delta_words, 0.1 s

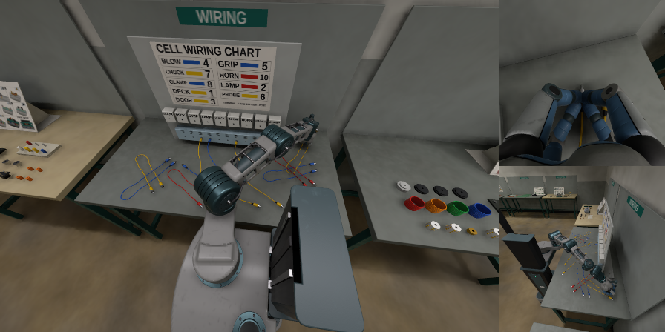R 345 710 782, 23 80 56, 43 43 -79, 5, tips 0 -9 154, 8 0 153, 0 15 155, -15 0 155. Base. Head -83 52. Camera 736, 0 78 62, 100 0 0

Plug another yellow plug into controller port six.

R down 1 close 5t500515490i475500482m500471480r529500479 B500500500
